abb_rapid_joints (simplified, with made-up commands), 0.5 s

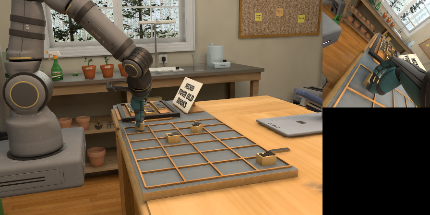R joints 2 1 -7 135 49 53 -120, 345 67 46, 0 0 -100, 20 98 0, 29, tips 13 18 104, 18 60 105, 4 60 105. Torso joints 533. Base. Camera 224 -803 297, 21 95 -23, 97 -23 -4
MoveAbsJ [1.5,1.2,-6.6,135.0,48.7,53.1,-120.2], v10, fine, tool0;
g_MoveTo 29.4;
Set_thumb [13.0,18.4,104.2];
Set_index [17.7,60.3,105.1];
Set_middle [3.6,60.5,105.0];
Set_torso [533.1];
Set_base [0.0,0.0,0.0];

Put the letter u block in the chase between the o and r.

MoveAbsJ [0.3,-6.6,-4.6,132.0,44.4,55.5,-105.3], v100, fine, tool0;
g_MoveTo 14.9;
Set_thumb [13.9,30.9,101.6];
Set_index [17.4,51.6,103.2];
Set_middle [3.6,55.8,103.8];
